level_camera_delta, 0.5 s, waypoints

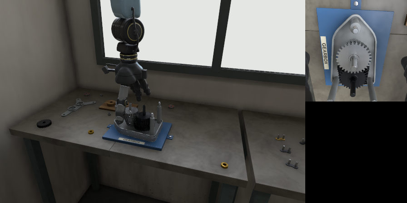R -81 355 700, -1 100 2, 30 -1 95, 152, tips 0 -92 176, 30 124 157, 0 90 178, -30 123 158. Camera 463, 0 43 90, 100 -1 0

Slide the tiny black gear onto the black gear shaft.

R455499505499496500476t500516500i500500500m500482500r500502499
